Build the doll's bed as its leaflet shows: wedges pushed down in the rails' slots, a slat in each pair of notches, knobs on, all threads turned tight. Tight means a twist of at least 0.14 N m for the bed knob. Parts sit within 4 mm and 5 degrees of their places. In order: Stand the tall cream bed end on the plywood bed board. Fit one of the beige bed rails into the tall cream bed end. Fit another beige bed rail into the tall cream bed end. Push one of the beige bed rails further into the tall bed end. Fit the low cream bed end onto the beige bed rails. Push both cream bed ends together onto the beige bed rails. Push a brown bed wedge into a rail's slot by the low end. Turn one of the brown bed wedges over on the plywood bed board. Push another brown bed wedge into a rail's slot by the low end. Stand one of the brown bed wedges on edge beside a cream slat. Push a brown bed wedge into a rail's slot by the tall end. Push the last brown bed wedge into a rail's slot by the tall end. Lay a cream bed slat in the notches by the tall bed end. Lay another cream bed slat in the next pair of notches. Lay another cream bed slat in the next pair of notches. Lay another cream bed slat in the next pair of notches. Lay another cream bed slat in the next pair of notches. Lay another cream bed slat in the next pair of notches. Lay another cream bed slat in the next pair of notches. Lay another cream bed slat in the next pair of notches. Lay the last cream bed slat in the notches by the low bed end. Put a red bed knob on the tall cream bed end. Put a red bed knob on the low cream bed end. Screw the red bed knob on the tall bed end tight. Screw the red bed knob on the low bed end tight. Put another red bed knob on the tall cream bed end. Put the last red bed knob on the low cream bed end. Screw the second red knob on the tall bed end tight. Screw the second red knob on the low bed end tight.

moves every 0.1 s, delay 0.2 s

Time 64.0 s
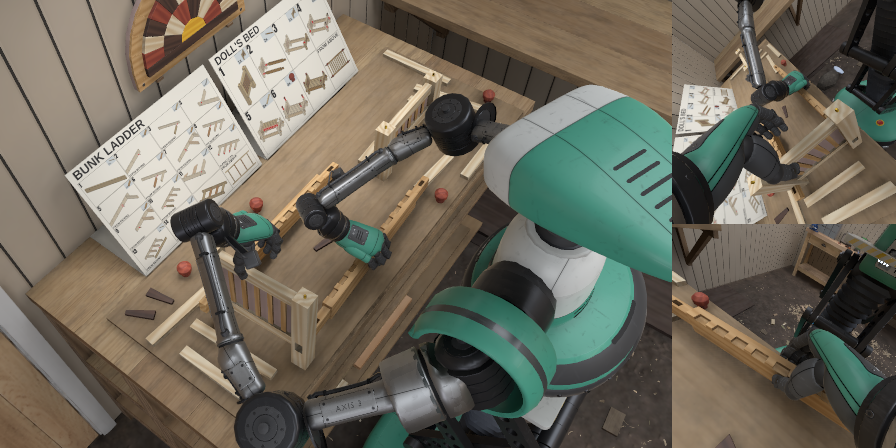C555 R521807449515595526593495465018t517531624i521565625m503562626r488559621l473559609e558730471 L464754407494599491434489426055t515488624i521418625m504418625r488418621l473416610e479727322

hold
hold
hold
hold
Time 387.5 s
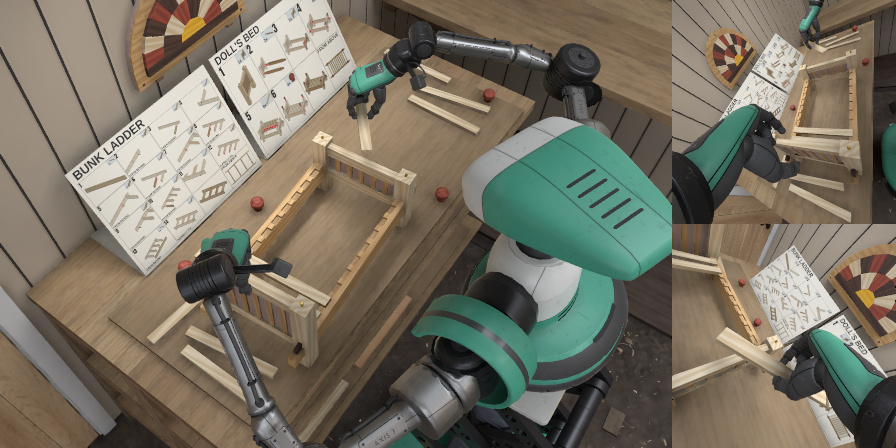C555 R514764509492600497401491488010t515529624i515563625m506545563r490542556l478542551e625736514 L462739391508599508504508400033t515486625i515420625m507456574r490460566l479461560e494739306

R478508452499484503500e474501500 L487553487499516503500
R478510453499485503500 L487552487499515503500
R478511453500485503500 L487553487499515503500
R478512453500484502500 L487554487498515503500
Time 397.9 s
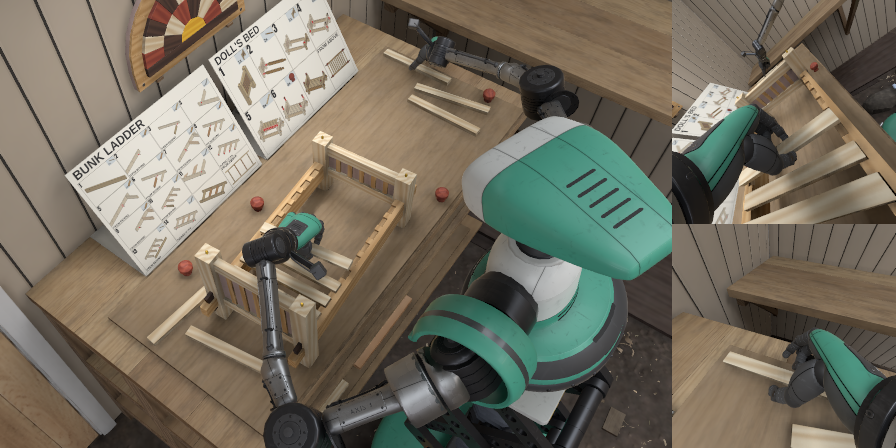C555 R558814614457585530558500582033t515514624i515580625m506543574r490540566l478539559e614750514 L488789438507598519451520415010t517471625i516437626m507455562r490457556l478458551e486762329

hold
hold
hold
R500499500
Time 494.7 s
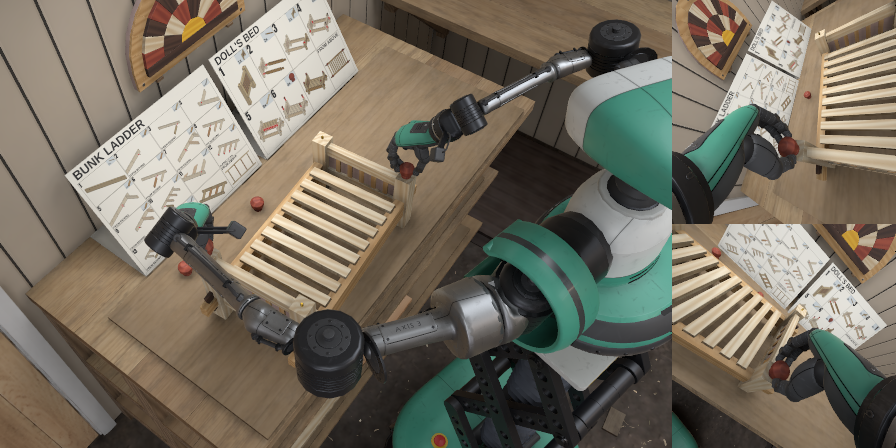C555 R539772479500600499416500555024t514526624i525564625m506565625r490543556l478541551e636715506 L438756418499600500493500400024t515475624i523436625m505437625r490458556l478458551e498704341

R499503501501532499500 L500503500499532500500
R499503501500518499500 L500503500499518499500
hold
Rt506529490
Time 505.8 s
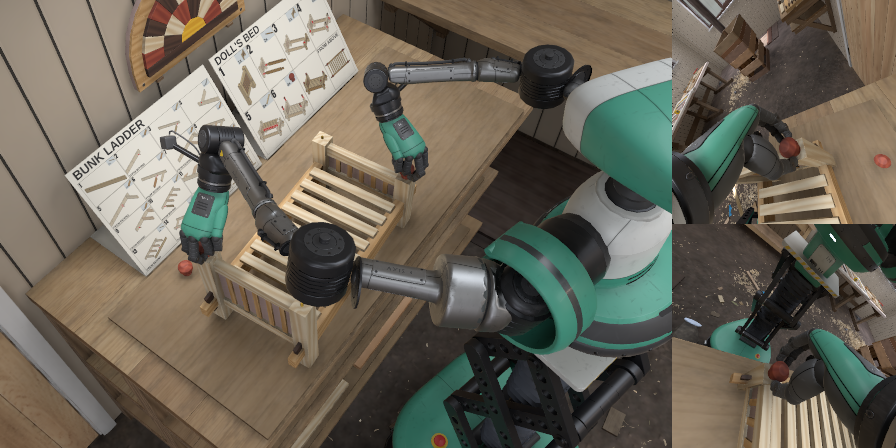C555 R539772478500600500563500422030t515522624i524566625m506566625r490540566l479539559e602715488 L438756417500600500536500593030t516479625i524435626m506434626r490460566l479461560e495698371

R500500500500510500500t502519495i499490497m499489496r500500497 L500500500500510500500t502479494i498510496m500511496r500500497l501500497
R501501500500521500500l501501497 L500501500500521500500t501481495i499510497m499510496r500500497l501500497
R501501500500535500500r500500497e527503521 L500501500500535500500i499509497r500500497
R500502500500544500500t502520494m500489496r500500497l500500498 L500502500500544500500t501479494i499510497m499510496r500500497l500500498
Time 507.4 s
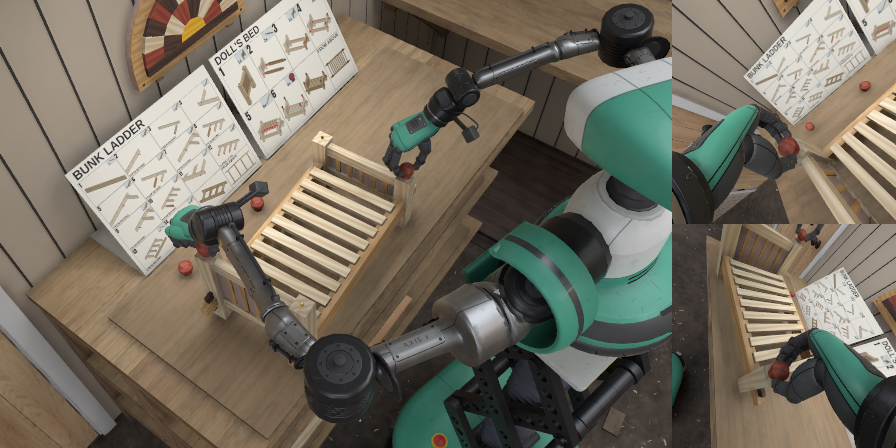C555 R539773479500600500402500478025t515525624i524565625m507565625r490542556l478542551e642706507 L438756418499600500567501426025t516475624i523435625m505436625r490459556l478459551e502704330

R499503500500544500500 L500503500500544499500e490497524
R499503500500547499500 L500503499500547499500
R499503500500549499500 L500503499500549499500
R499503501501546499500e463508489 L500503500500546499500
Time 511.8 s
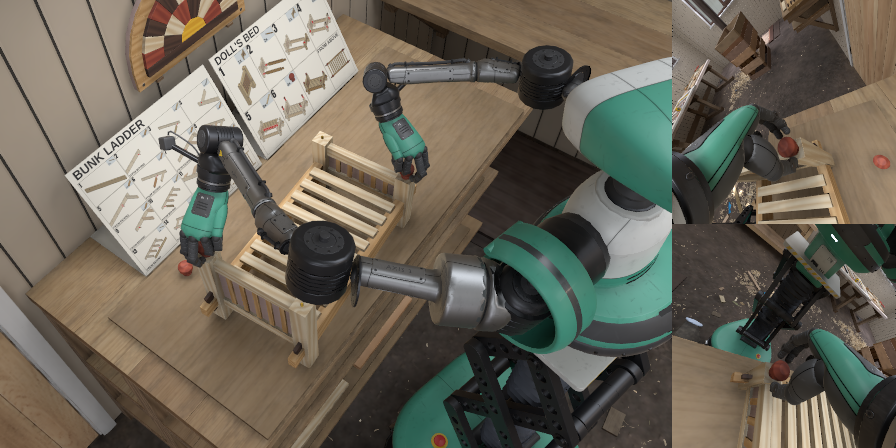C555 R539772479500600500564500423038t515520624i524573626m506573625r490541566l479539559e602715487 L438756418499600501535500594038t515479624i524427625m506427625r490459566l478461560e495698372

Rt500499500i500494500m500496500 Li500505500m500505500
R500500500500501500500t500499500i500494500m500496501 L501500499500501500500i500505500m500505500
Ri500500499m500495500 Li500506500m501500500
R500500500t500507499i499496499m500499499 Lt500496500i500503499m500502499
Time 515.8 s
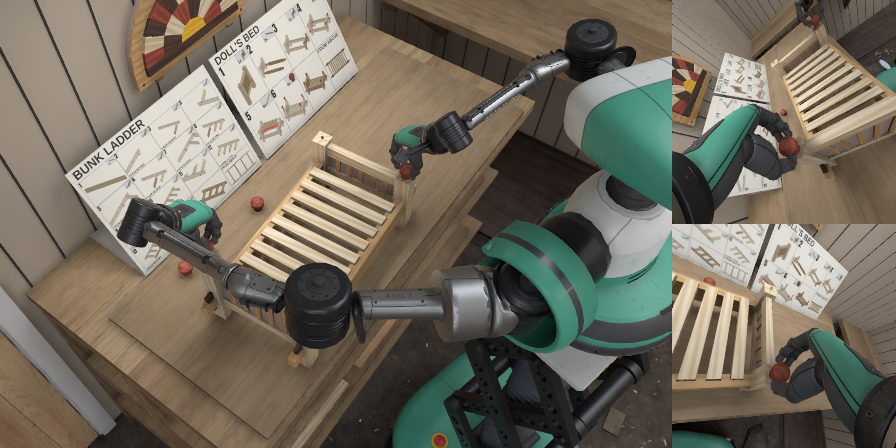C555 R538773479500600499440500580028t515522625i524565626m505566625r490542556l478542551e626711503 L438757418500600500461499408028t515477624i525433626m506434625r490457556l478458551e495703354

R501499500500454501500i500508499m501506500r500499504l500499503e525494505 L500498500501453500500t500502500i500493499m500493500r500501504l500501503
R500500500500456501500t500498500l501498506e516487503 L500499501501457500500i499493499r500503505l500501504
R500500501500459501500t501501500i500501500r500499506l500500504 L499500501501460500500i500498501r500501506l501502504
R500500502500462501500l500500502 L499501500500462500500l501502504
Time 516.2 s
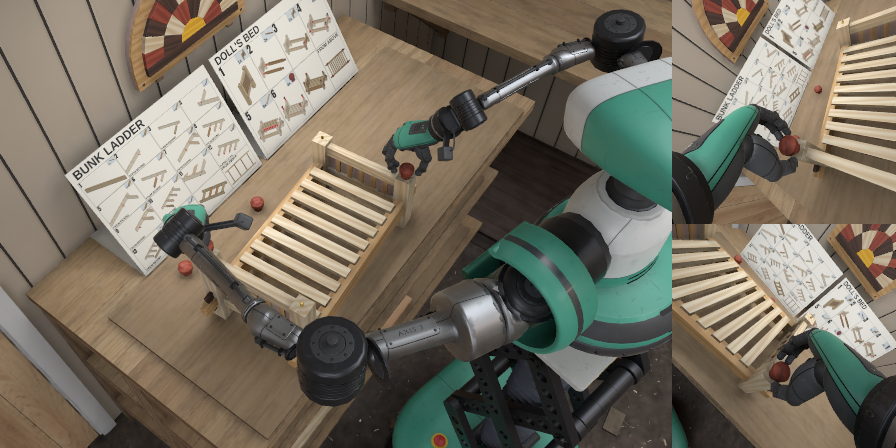C555 R539773478500600500403500523039t514518624i524573625m506572625r490541558l478541552e640709507 L438756418500600499530499405037t515480624i524428625m506428625r490459557l478459552e500703334

R499499501500462501500r500499505l500500502 L499500500500462500500r500500504l501501503
R500500501500462500500r500500502e490510498 L500499500500462500500l501500503e499493506
R501500500500461500500r500500502 L500499500500460500500r500500502
R500500500500456500500l500500502 L499499500499455500500r500500502l500500502
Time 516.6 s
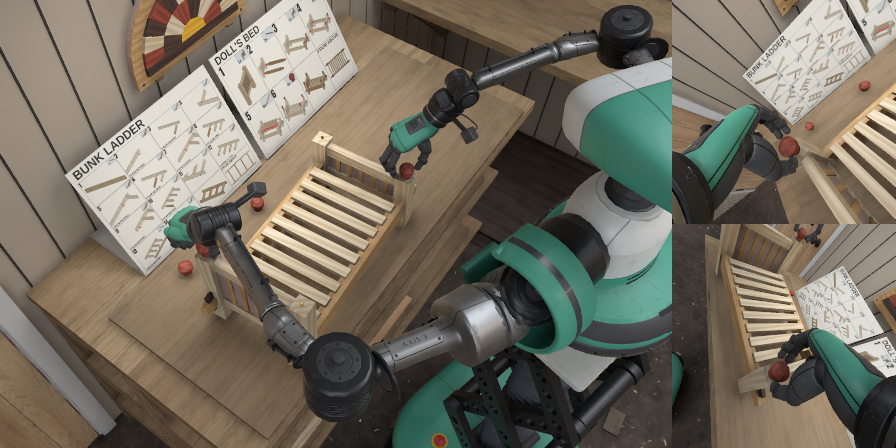C555 R538773479500600500406500466040t515519624i524574625m506574625r490540564l478540556e641708507 L437757418500600500577500436039t515480624i524426626m506426625r490460564l478461557e502704331

R501501499500451500500e468517491 L499501499499451500500
R500500500500449501500 L499500500499449500500
R500499500500449501500l501499501 L500501499499449500500e490486545
R501500500501449500500 L501500499499449500500
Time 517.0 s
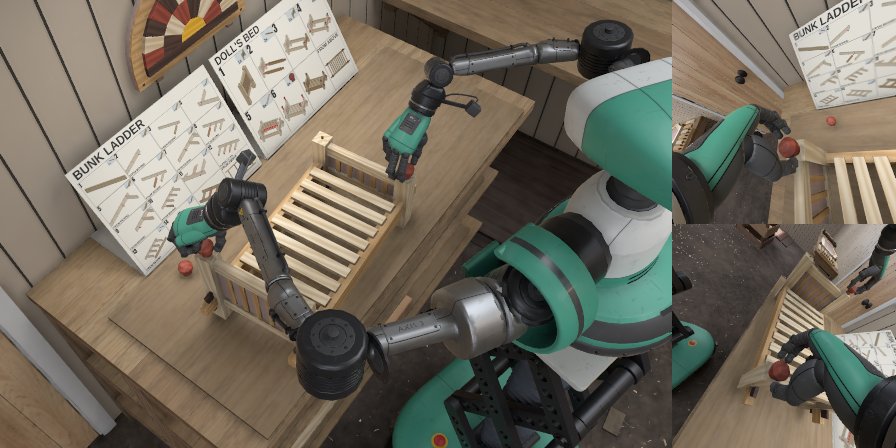C555 R539773478500600500445500416040t515519624i524574625m506574625r490540566l478540559e632714505 L437756418500600501600500495039t515480624i524426626m506426625r490460566l479461560e499700339

R501500500501448500500e451496474 L501499499500448499500
R501500500501448500500 L501500500500448499500
R500499501501454500500 L501500500499453499500
R500500501502468499500 L502500500499468499500
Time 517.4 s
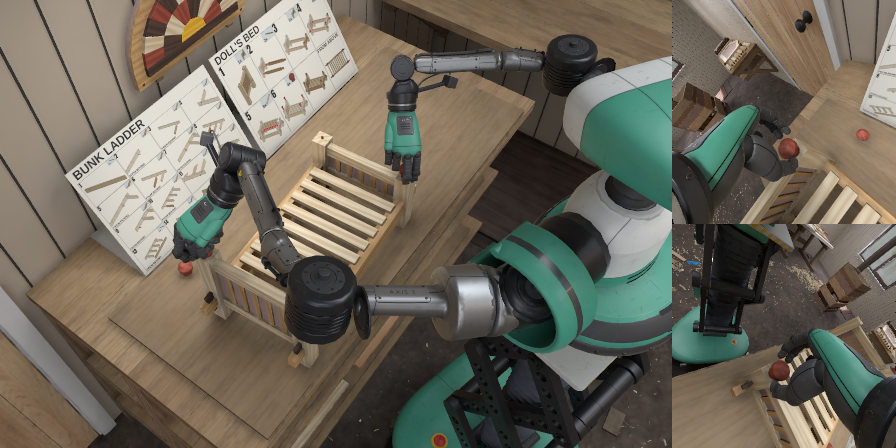C555 R539773479499600499518499402040t515519624i524574625m506574625r491540566l479539560e613716496 L437756418499600501576500565039t515480624i524426626m506426625r490460566l478461560e495696358

R500499501502483499500 L502500500500484500500
R501499500502493500500 L502499500500494500500
R501499500501498500500
hold
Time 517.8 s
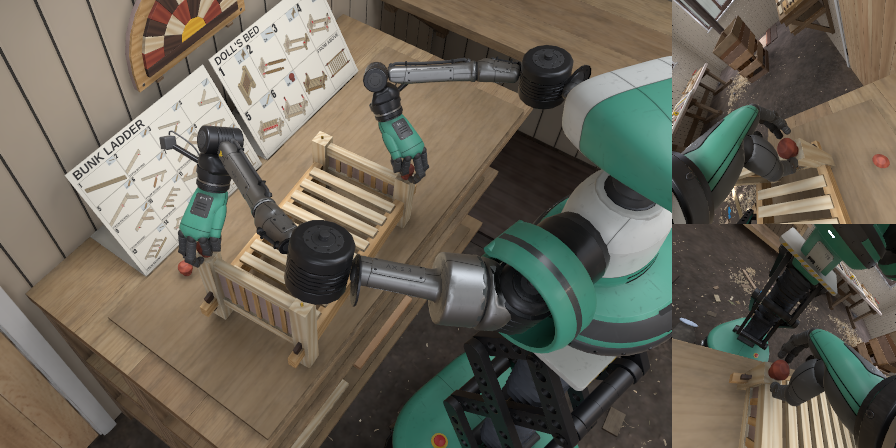C555 R539773479500600499562499422040t515519624i524574625m506574625r491540566l479539560e601715487 L437756418499600501536500593039t515480624i524426626m506426625r490460566l478461560e495697372

R500500501
hold
hold
R501499500t500503500i500496500m500497500 Lt500497500i500506499m500504500
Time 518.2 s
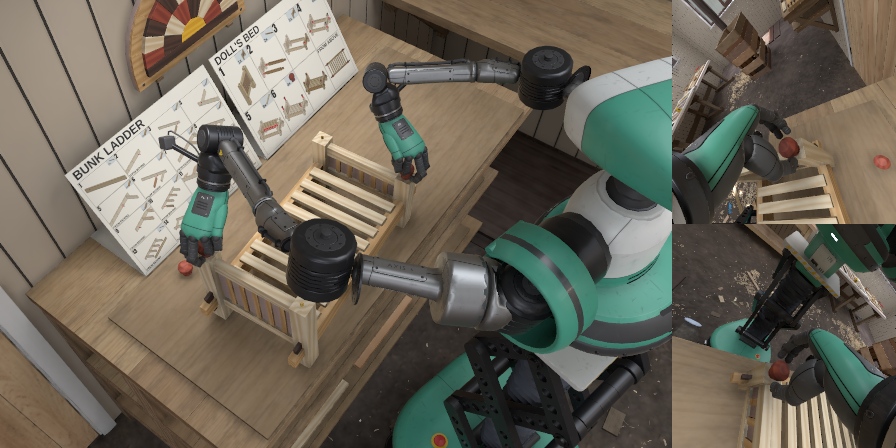C555 R539772479500600500564500423040t515519624i524574625m506574625r491540566l479539560e601715487 L438756418499600500535500594039t515480624i524426626m506426625r490460566l478461560e495698372

Rt500504500i500495500m500496500 Lt500496500i500507499m500505500
R501499499500501500500i500495500m500496500
Rt500503500i500495500m500496500 L500500500500501500500t499497500i500504500m500505500
R500500500500501500500t500503500i500495500m500496500 Lt499502500i500504500m500505500
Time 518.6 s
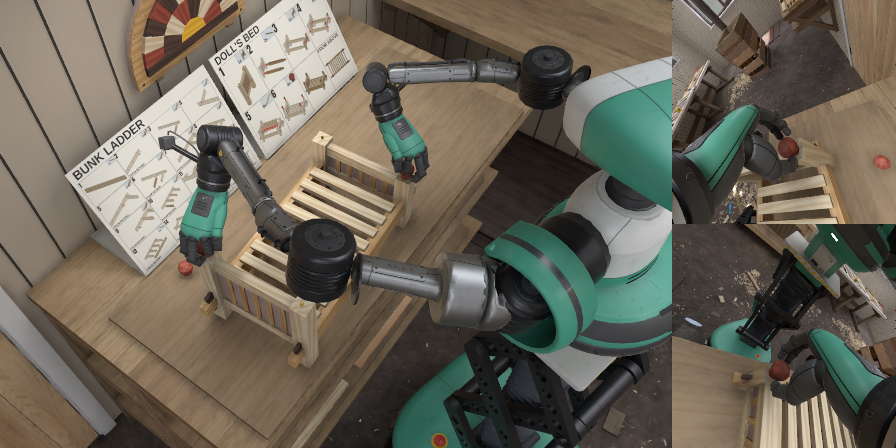C555 R539772479500600500564500423035t515521624i524571625m506571625r491540566l479539560e601715487 L438756418499600500535500594034t516478624i524431625m506429625r490460566l478461560e495698372

Rt500498500i500495500m500496500 Lm500505500
R501499500500501500500i500499500m500496500 L501500499500501500500m500501500
Rt501509499i499495499m500496499r500500499l500500499 Lt501489498i499503499m500504498r500500499l500500499
Rt502521496i499490497m500492497r500500497l500500497 Lt502478495i498508497m499508496r500500497l501500497
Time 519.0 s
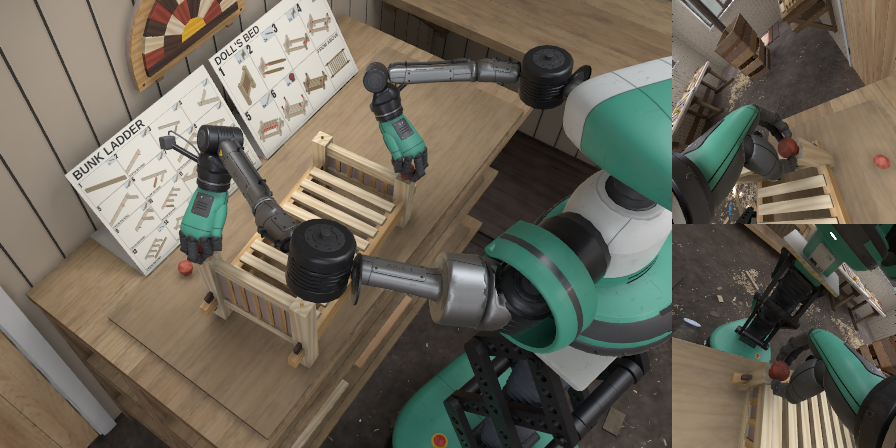C555 R539772479500600500563500422029t515523624i524567626m506567625r491540566l479539560e602715487 L438756418499600500536500593029t515479624i524435625m506434625r490460566l478461560e495698372

R500500501500502500500t502525493i498488496m499490495 L500499501500502500500t502478495i498509497
R500500500500507500500r500500497l501500497 L500499500500507500500t502482495r500500497
R500501499500514500500t502524493i498486496m499487495r500500497l501501497e509499508 L500500499500514500500t502482495i499510497m500509497r500500497l501500497e499494486
R500501499500527500500i498485496m500486495 L500501500500526500500
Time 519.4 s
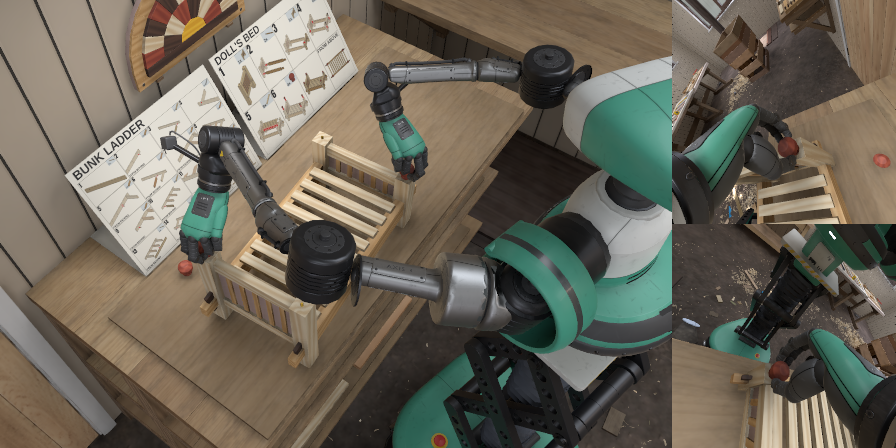C555 R539772479500600500561500421026t515525624i524565625m506566625r491540564l479539557e602715488 L438756418500600500538500593025t514475624i524435625m506435624r490460564l479461557e495697371

R500502499500539500500t503526492i498485495m500486495r499500497l500500498 L499501500500539500500r500500497
R500503500500548500500t503527491i498485495r499500497l500500498e543504528 L499502500500548500500m500508497r500500497l500500498
R499503500500553500500l500500498 L499503500500552500500t501479494i498511497m500509496l500500498e505504450
R499503500499554500500r500501498l500501498 L499503500500553500500t501476493i498512496m500510496r500499497l500499498
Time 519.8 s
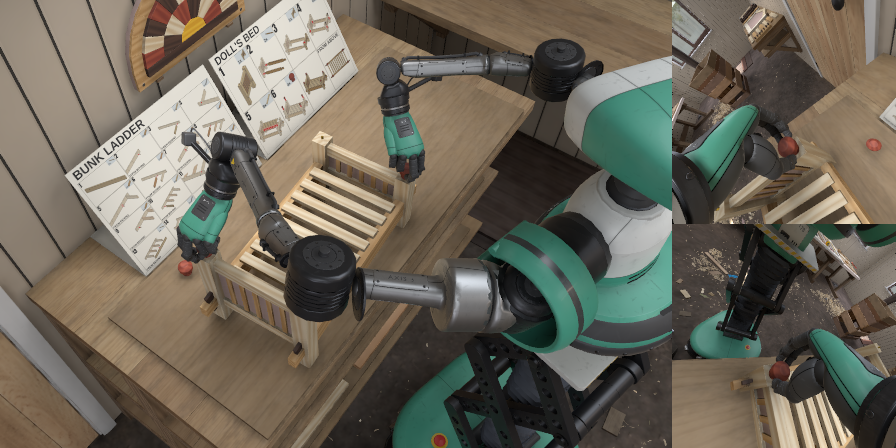C555 R539772479500600501528501404025t514525624i524564625m506566625r491540561l479540554e610716494 L438757418500600500569500572025t515475624i524436625m506436624r490460561l479461555e495696361

R499503501499554501500e549494519 L499503500500554500500t501474492i497513496m500511496
R499503501500554500500 L499503500501553499500l500499499
R498503501500553500500r500501499l500501499e533478509 L499503500501552499500r500499499l500499499
R499503501499546501500 L499503500501546500500
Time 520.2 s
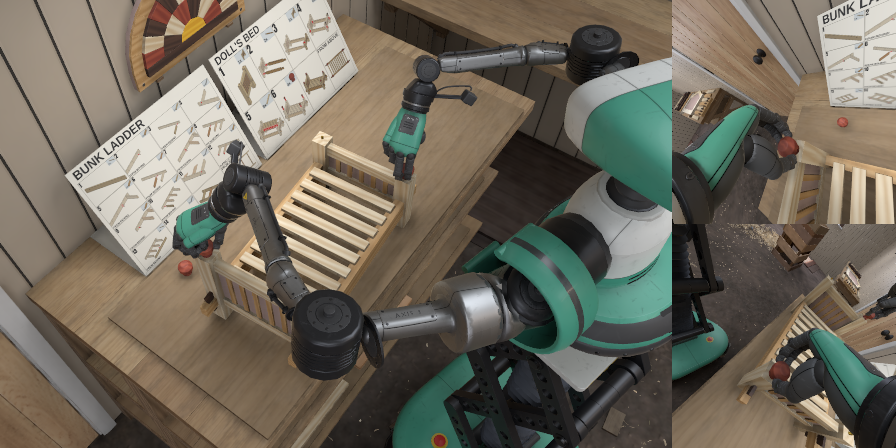C555 R539773478500600500452500412025t514525624i524564625m507566625r490540558l479540552e630714504 L438757418499600500600501503024t515475624i524436625m506436624r490460558l479460552e498699341

R499503502499539501500e512473502 L499503500501539501500
R499504502500535500500t504528491r500501499 L499503500500534500500t500475492i498514495m500512495r499499499l500499499e504503494
R499503501500524500500e500490499 L498502500500523500500
hold
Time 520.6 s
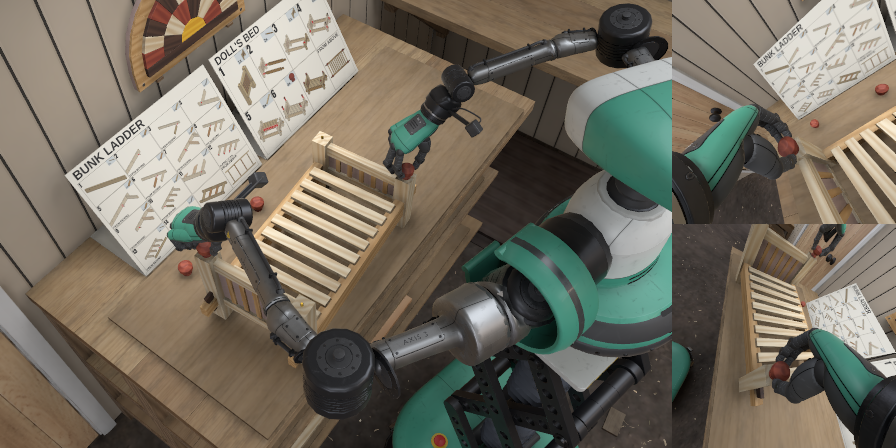C555 R539773478500600500407500463025t514525624i524564625m507566625r490541557l478541551e640704507 L438757418499600500579501439024t515475624i523435625m506436625r490459557l479459551e502703331

Rt505528491r499501499 Li498514496r500498499
L498502500500500499500
hold
hold
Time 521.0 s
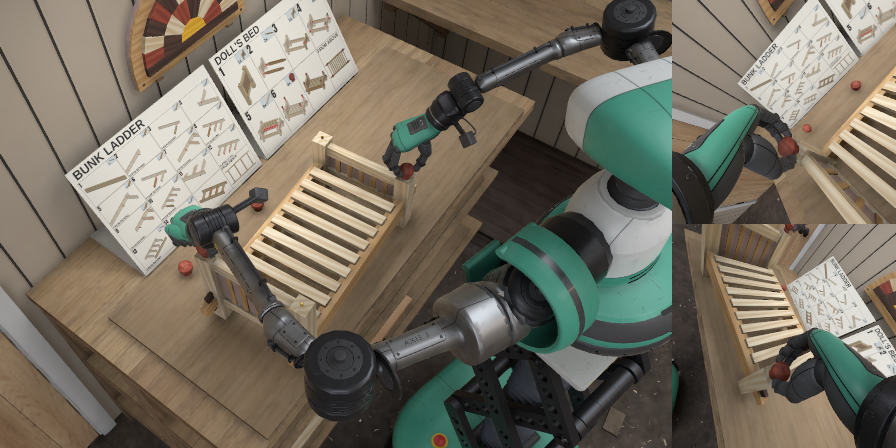C555 R539773478499600500401499483025t514525624i524564625m507565625r490542556l478541551e641701507 L438757418499600500565501424024t515475624i524436625m506436625r490458556l478458551e502703330

L498503500500507500500
L498503500500515500500
L497503500500518499500
L497503500500519499500
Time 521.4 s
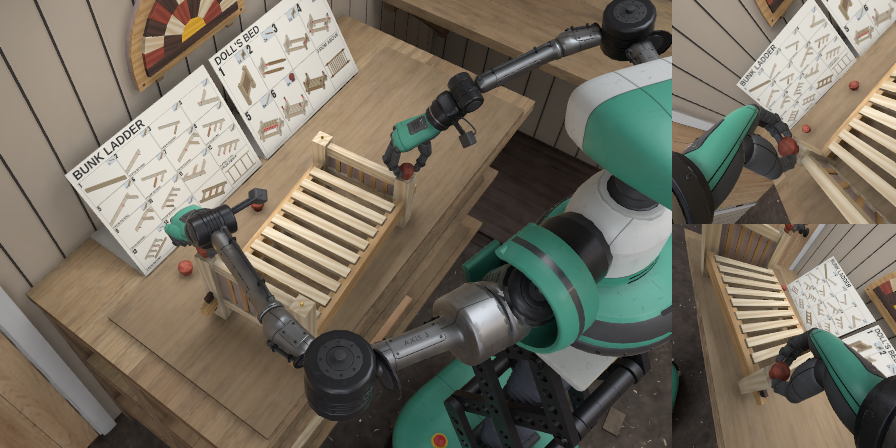C555 R539773478499600500401499483025t515525624i524564625m507565625r490543556l478541551e641701507 L438757418499600500561501421024t515475624i524436625m506436624r490457555l478458551e502703331

L498503500500519500500
L498503500500518500500
L498503500499518500500
L498503500500519500500
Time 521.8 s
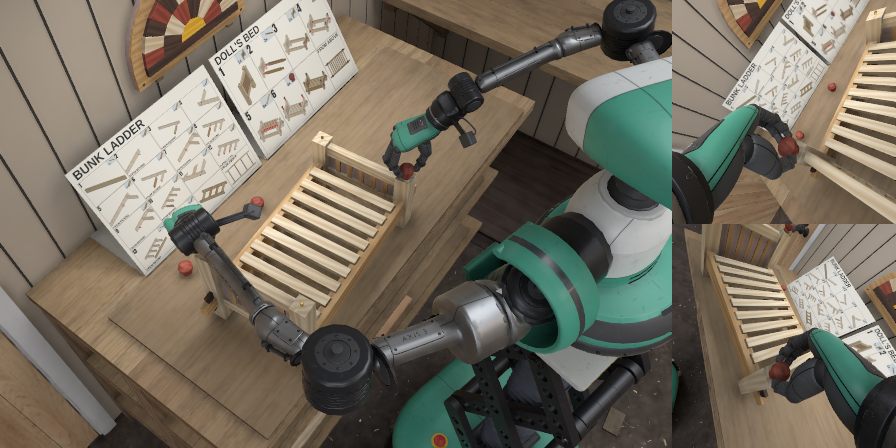C555 R539773478499600500401499483025t515525624i524564625m507565625r490543556l478541551e641701507 L438757418499600501537501407024t515475624i524436625m506436624r490457555l478458551e501703333

L498503500500519499500t499475491
L498503500500519499500
L498503500500519500500
L498503500500519500500
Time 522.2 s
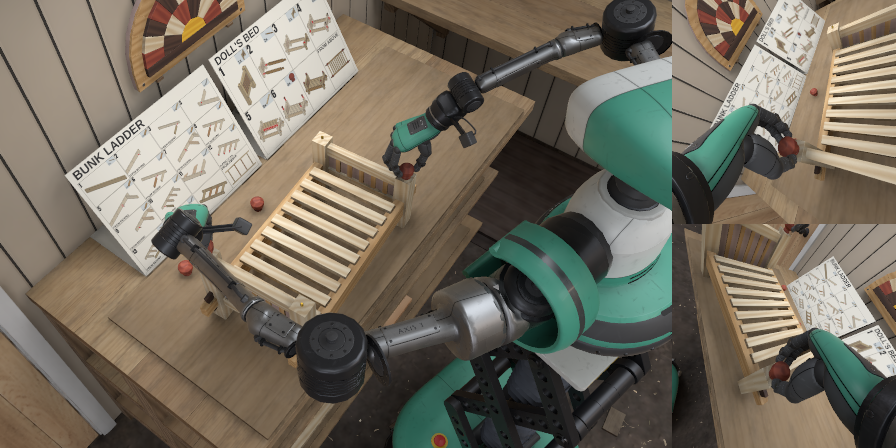C555 R539773478499600500401499483025t515525624i524564625m507565625r490543556l478541551e641701507 L438757418499600500511501401024t516475624i524436625m506436624r490457555l478458551e499703338

L498503500499519499500
L499503501499518499500t496475492m500511496
L499503501500514500500
L499503500500510500500
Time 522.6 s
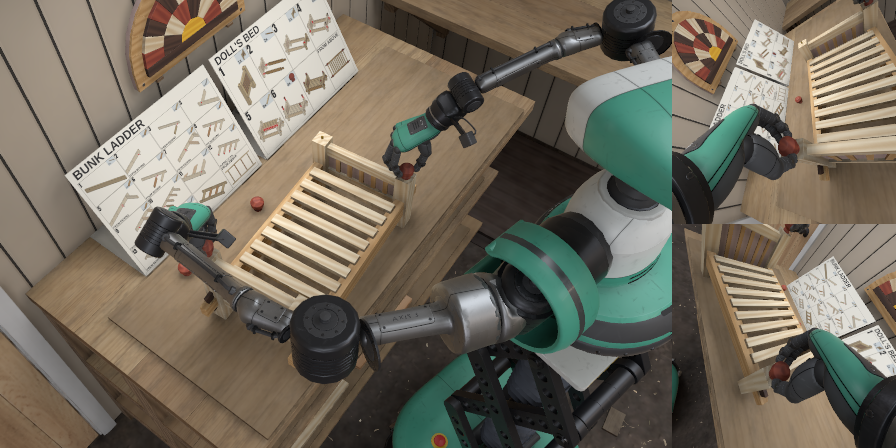C555 R539773478499600500401499483025t515525624i524564625m507565625r490543556l478541551e641701507 L438757418499600500483500401024t518474623i524435625m506436624r490457555l478458551e497703345

R499500500500500500500 L499501500500499500500
Lt493475492i498515495
hold
hold
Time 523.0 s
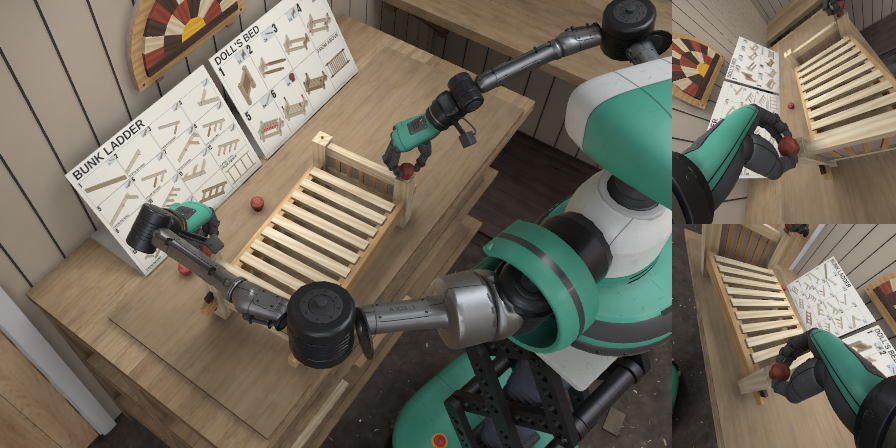C555 R539773478499600500401499483025t515525624i524564625m507565625r490543556l478541551e641701507 L438757418499600501472500404024t518475624i524435625m505437624r490457555l478458551e496703348

hold
R499501501500508500500t505529490
R499501501500515499500
R499501501500518499500
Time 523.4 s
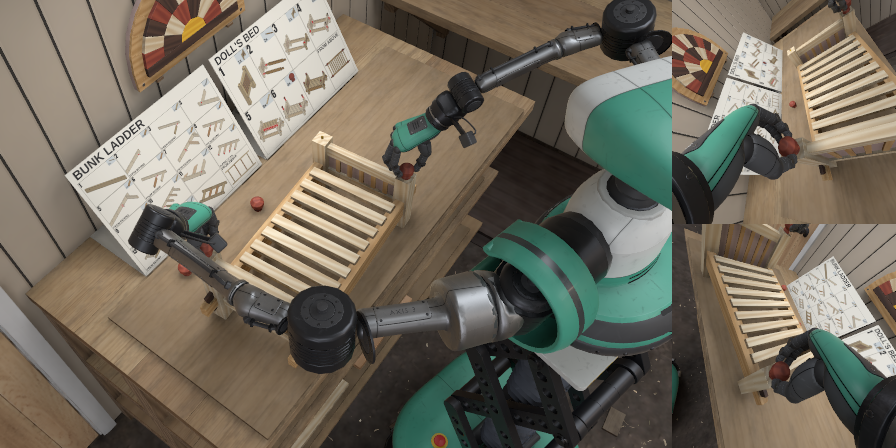C555 R539773478499600500401499484025t515525624i524564625m506565625r490543556l478541551e641701507 L438757418499600501474500403024t516475624i524436625m505437625r490457555l478458551e496703347

R499501501500519500500 Lt493475491i498514495m501510496
R499501501500519500500
R499501501500519500500e494499499
R499500501500519500500
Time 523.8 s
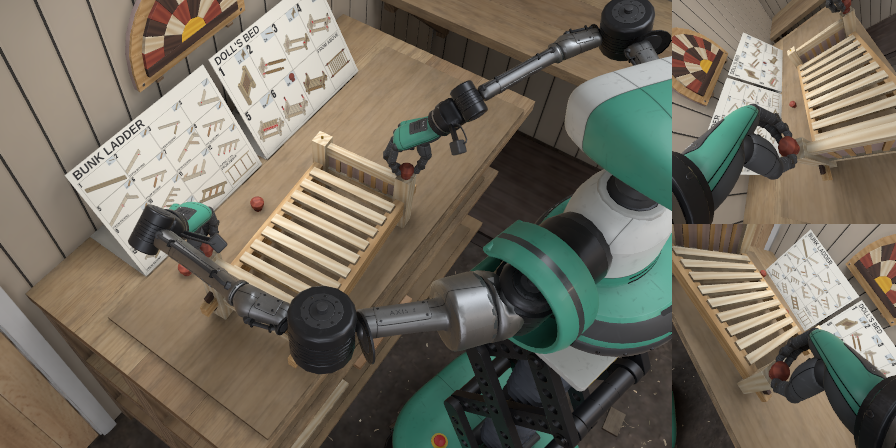C555 R539773479499600500401499511025t515525624i524564625m507565625r490543556l478541551e640701507 L438757418499600501474500403024t516475624i524435625m506436625r490457555l478458551e496703347

R499500501500519500500
R499500501500519500500
R499500502500519500500
R499501502500519499500
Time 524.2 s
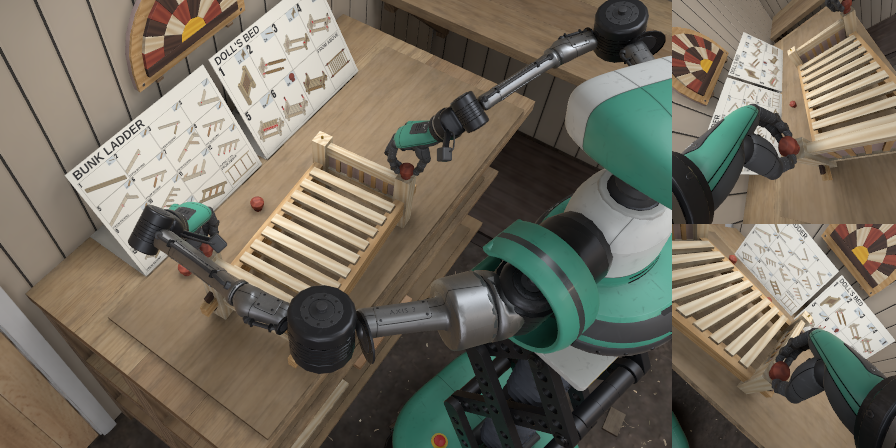C555 R539773479499600500408499538025t514525624i524563625m507566625r490543556l478541551e637702506 L438757418499600501474501403024t515475624i524435625m506436625r490457555l478458551e496703348

R499500501500518499500
R499500501500514500500t510529490e489499497
R499500502500510500500
R499500502500508499500
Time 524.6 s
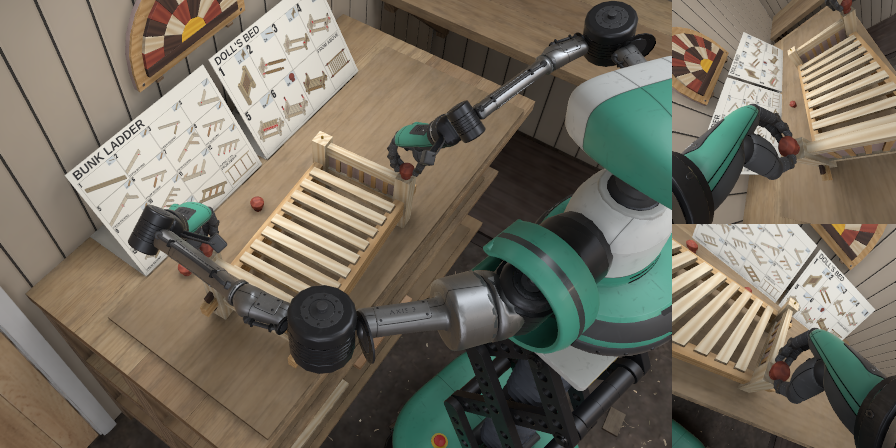C555 R539773479499600500421499561024t511525624i525563625m506565625r490543556l478541551e632703505 L438757418499600501474501403024t515475624i524435625m506436625r490457555l478458551e496703348

R499500501500507499500
R499500501500499500500t512529490 L499500501500500500500
hold
R500500501
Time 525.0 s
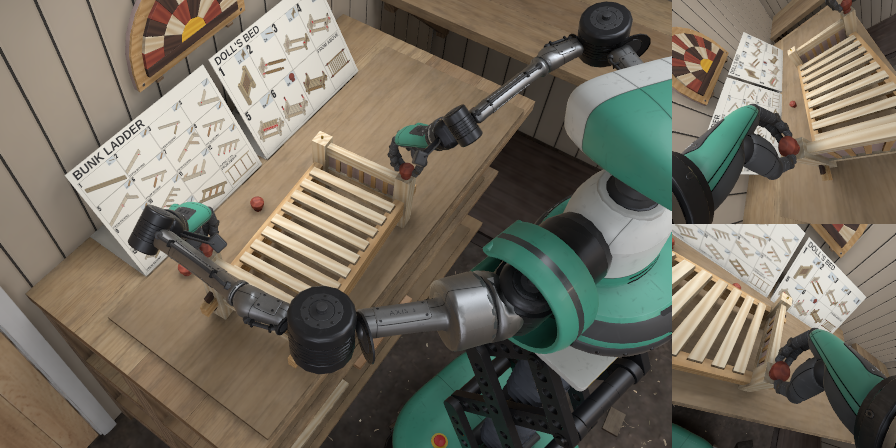C555 R538773479499600500427499568024t511525624i525563625m506565625r490543556l478541551e629703504 L438757418499600501474501403024t515475624i524435625m506436625r490457555l478458551e496703348

hold
Rt512529489
Rt509522493i497489496m499490496 Lt496481494i498511496m500507497
R500500500t503508499i499496499m500497499 L501499500t498494499i499504499m500503499
R500499499500500500500t500499500i500501500m500501500 L502498500499502500500t500501500i500499500m500499500
R500498499t500499500i500501500 L502497500t500501500i500499500m500499500
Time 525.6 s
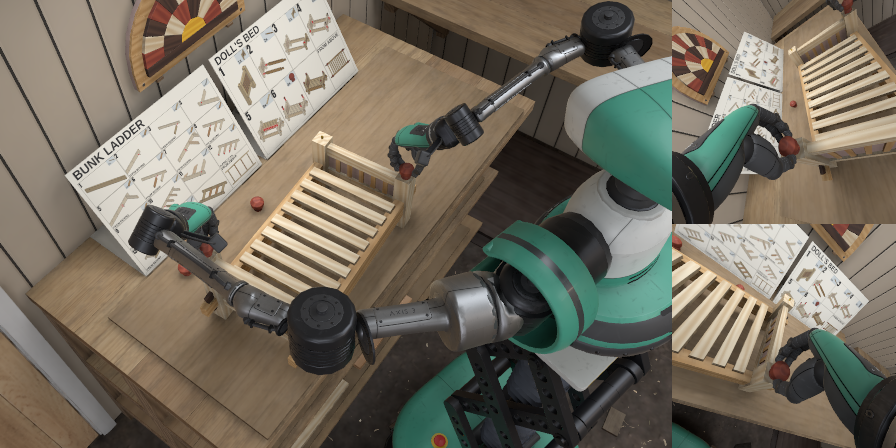C555 R539773479499600500424499565024t513525624i525563625m506565625r490543556l478541551e630703505 L438757418499600501475501403024t515475624i524435625m507436625r490457555l478458551e496703347

R500496500t500499500i500502500m500502500 L502495500500501500500t500501500i500498500m500498500
R501484499t500499500i500502500m500502500 L502483499t500501500i500498500m500498500
R501470499t501496500i500507500m500506500r500499501l500499501 L502471499t500505500i500493500m500493500r500501501l500501501
R500457500t502491500i499512500m500511500r501497503l500499504e505479499 L501465500t500510500i500488500m500488500r500501502e500496500
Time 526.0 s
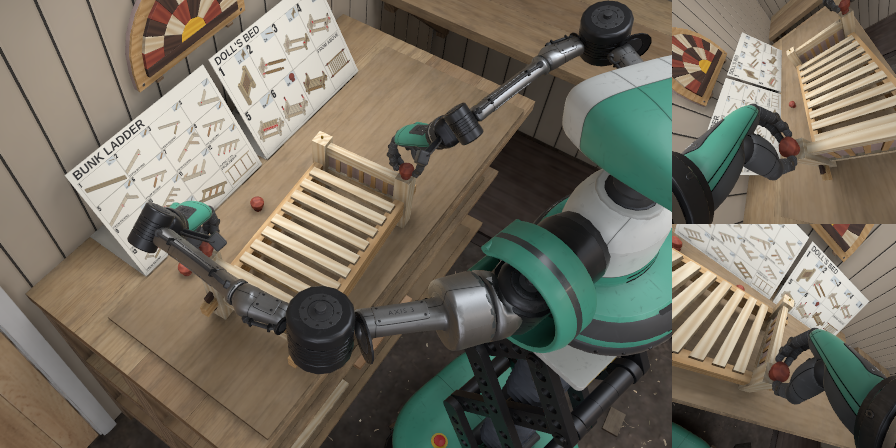C555 R538772479499600500424499565029t512522624i525565625m506567625r490543556l478541551e631703505 L438756418499600500473500404029t515478624i525434625m506434625r490457555l478458551e496703347

R500450500t502487500i499516500m500515500r500498506l500499503e506475498 L500466500t500514500i499484500m500484500r500502506l501502505e501489503
R500447500i499513500m500512500l501499506e506474497 L499471500t500510500m500488500r500501504l501501504
R500446500t501494500r500500503l501499504 L500476501r500502507l501501506
R500445500m500503500r500500502l501499504 L500487500r500501505l500501504
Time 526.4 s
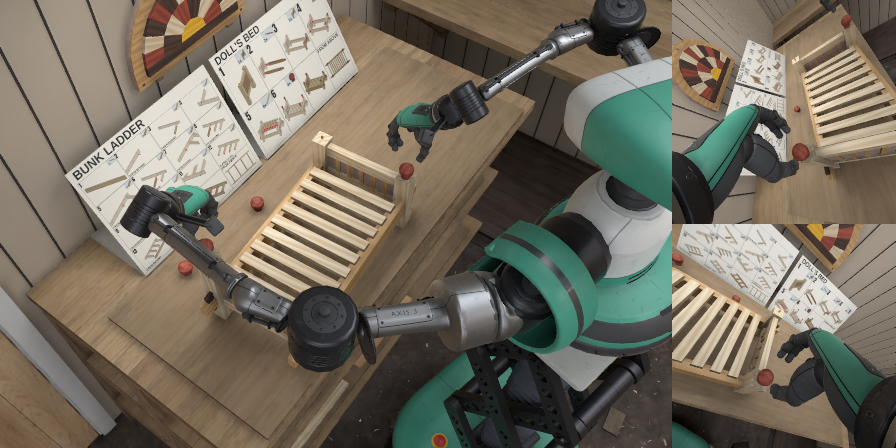C555 R539755479499600500424499566047t514515624i524577625m506577625r490540559l478540554e633695504 L439743418498600500473500404049t515486624i524422625m507422625r490458558l478459552e496700347

R500447500r500500502 Lr500501505l500501504
R500449500i500501500r500500502 Lr500500502
R499453500r500500502l500500501e501480493
R500458500r500500502
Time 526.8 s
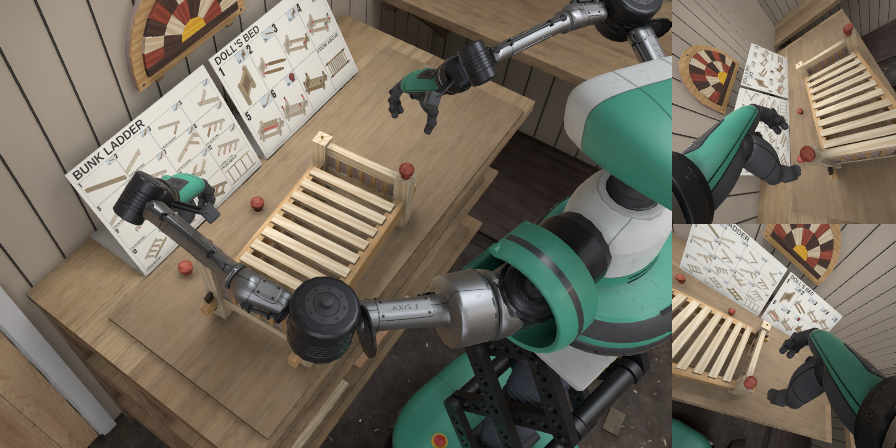C555 R539732479499600500424499566061t515509624i524584625m506585625r490540563l479539559e635686503 L438736418498600501474500404061t515492624i524416625m507416625r490460565l478461558e496697348

R500464500 L501500500
R500470500
R500477500
R500487500
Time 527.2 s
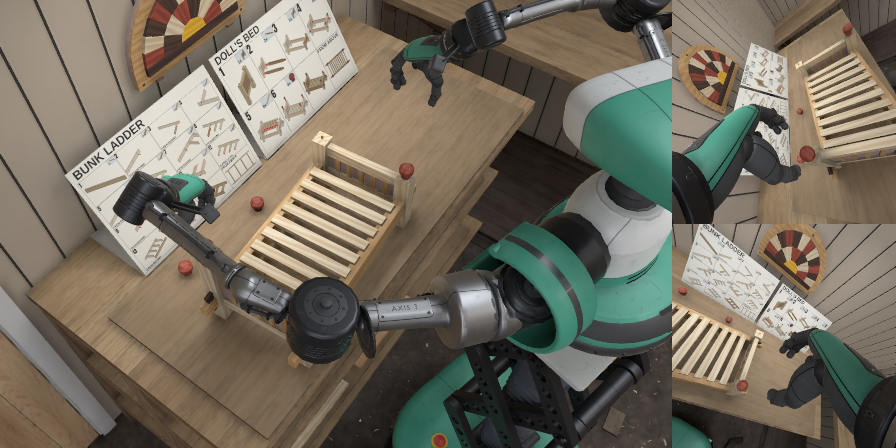C555 R539714479499600500424499565061t515509624i524585625m506585625r490540565l478539559e635679500 L438737418499600500473500404061t515492624i524416625m507416625r490460566l478461559e496697348

hold
hold
hold
hold
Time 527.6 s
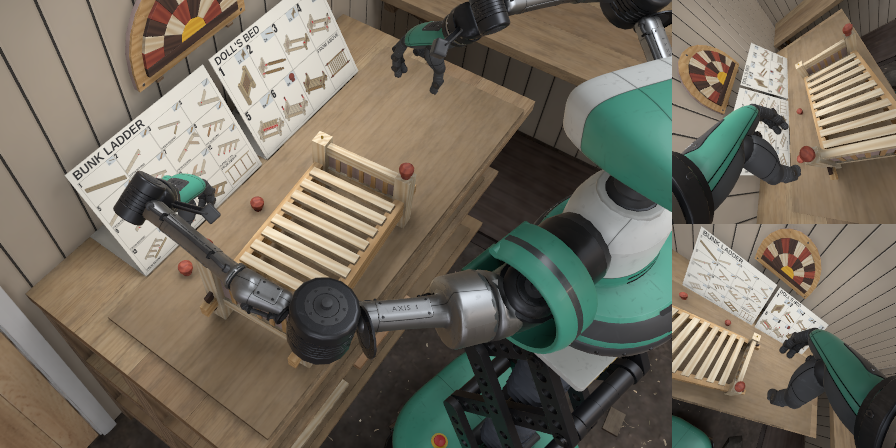C555 R538708479499600500424499566061t515509624i524585625m506585625r490540566l478539560e634677499 L438737418499600500473500404061t515492624i524416625m507416625r490460566l478461559e496697348

B500502500
B498507500
B497514499
B495521499
B494528499
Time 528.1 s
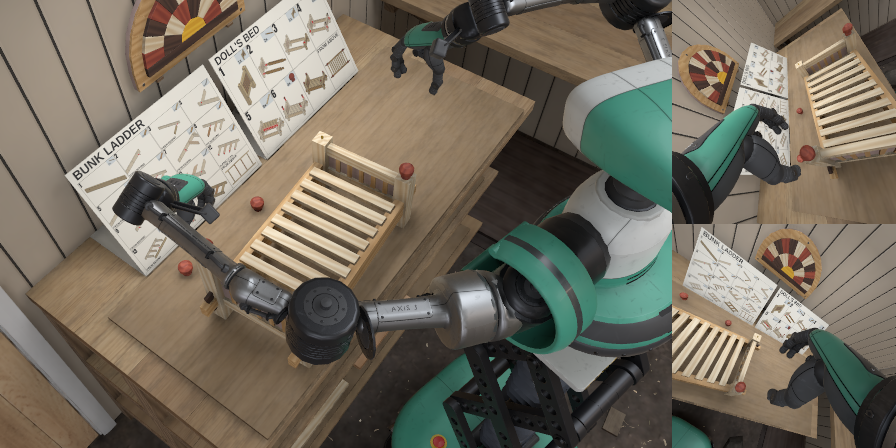C555 R538708478499600500425500566061t515509624i524585625m506585625r490540566l478539560e634677498 L438736417498600500473500404061t515492624i524416625m507416625r490460566l478461559e496697347

B492534499
B491539498
B490542498
B490545498
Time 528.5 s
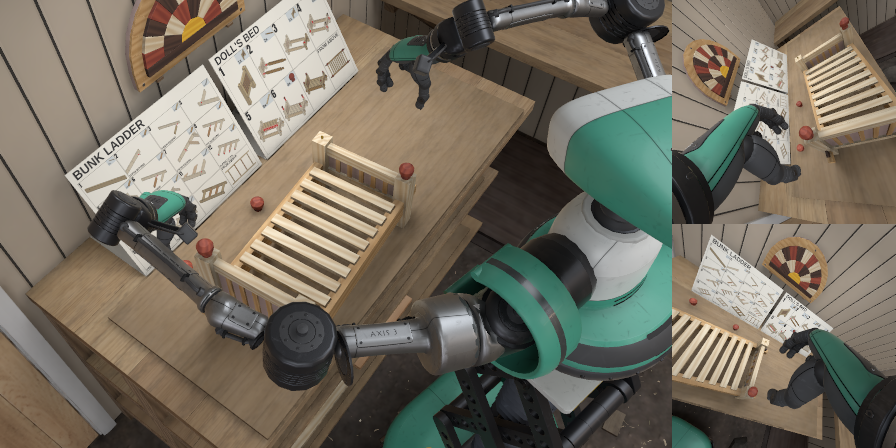C555 R530708467499600500425499566061t515509624i524585625m506585625r490540566l478539560e627677489 L430737407498600500473500404061t515492624i524416625m507416625r490460566l478461559e489697338

B490546498
B490546498
B490544498
B490542499
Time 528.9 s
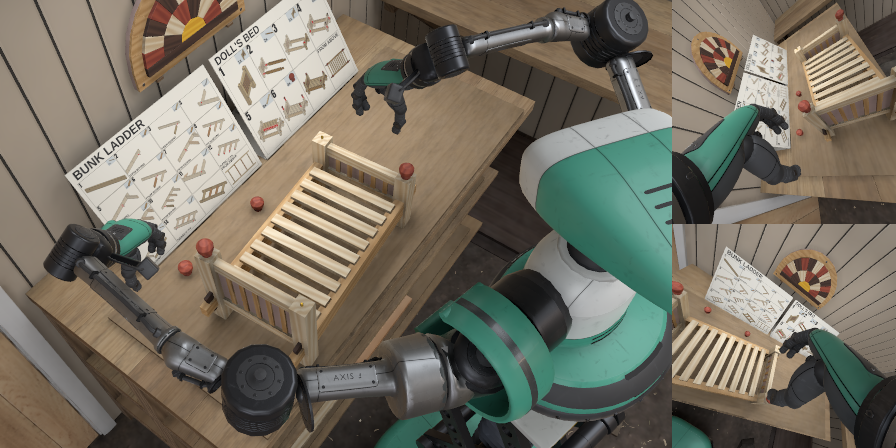C555 R518708452499600500425499566061t515509624i524585625m506585625r490540566l478539560e616677473 L418737392498600500472500404061t515492624i524416625m507416625r490460566l478461559e476697323

B491538499
B493534499
B494528498
B495522499
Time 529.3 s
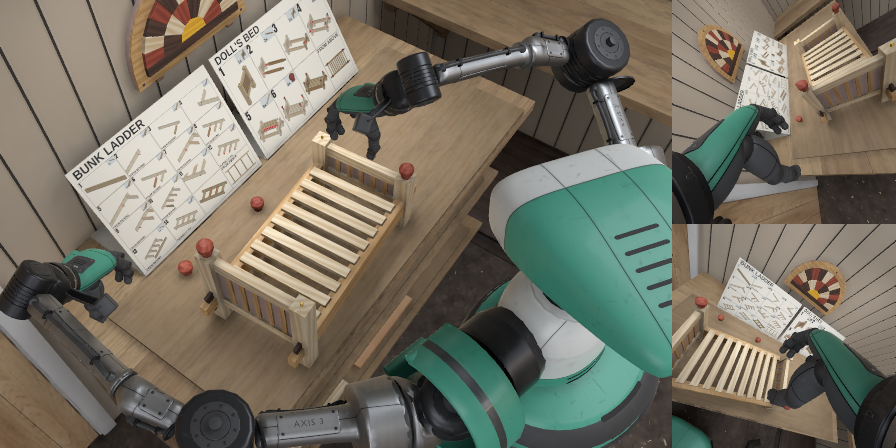C555 R507708437499600500425499567061t515509624i524585625m506585625r490540566l478539560e605677458 L406737378499600501472500404061t515492624i524416625m507416625r490460566l478461559e465697309

B497514499
B499507500
hold
hold
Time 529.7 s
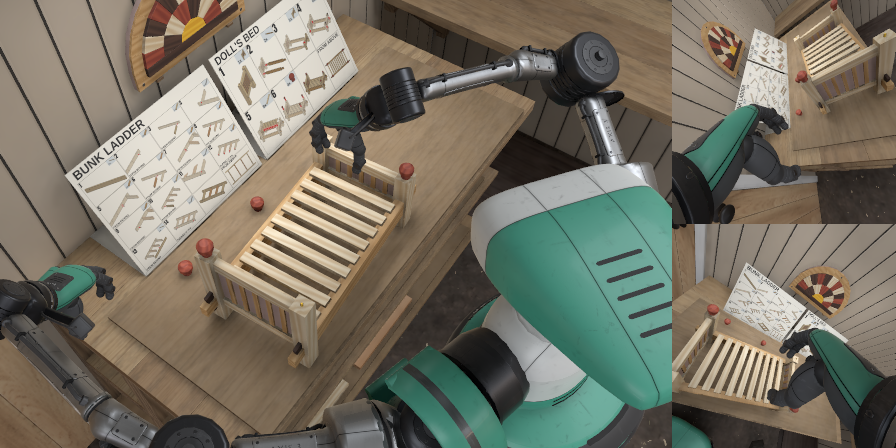C555 R502708431500600500426499567061t515509624i524585625m506585625r490540566l478539560e599677450 L401737372499600501472500404061t515492624i524416625m507416625r490460566l478461559e458697301

hold
hold
hold
hold
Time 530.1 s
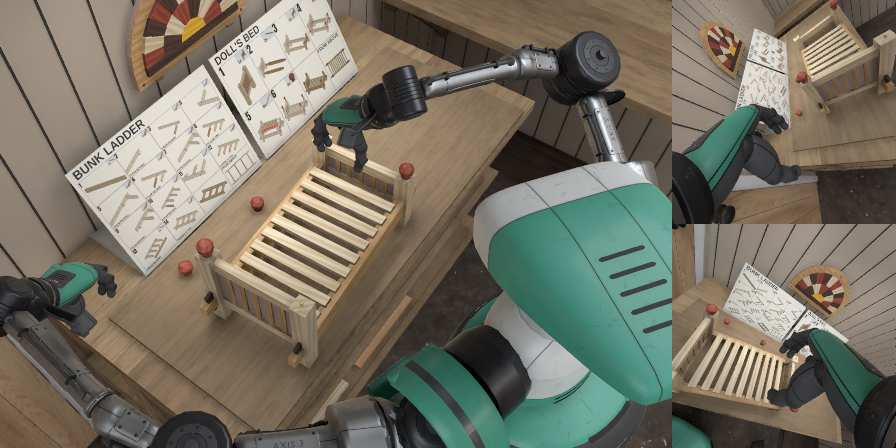C555 R503708432499600500426499567061t515509624i524585625m506585625r490540566l478539560e599677450 L402736373498600500472500404061t515492624i524416625m507416625r490460566l478461559e458697301

hold
hold
hold
R500501500e499504501 L500501500
